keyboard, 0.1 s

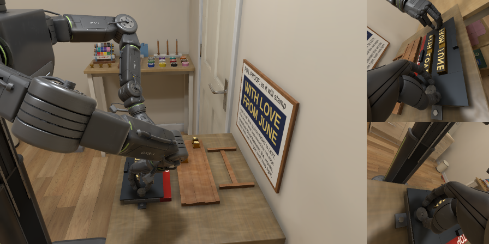R -119 517 568, -3 100 2, -81 -4 58, 17, tips 5 29 102, 20 58 106, 5 59 105, -8 35 52, -18 32 48. L -144 521 803, 2 100 -3, -60 4 80, 16, tips 20 -25 104, 22 -53 104, 0 -55 104, -8 -36 47, -18 -35 43. Base. Camera 555, 0 47 88, 100 0 0

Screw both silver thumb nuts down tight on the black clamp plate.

R> z21 thumb 2 -2 0 index 0 -2 0 ring 0 1 1 L> z9 thumb -3 7 2 index 0 -6 2 middle 2 -5 2 ring 0 1 2
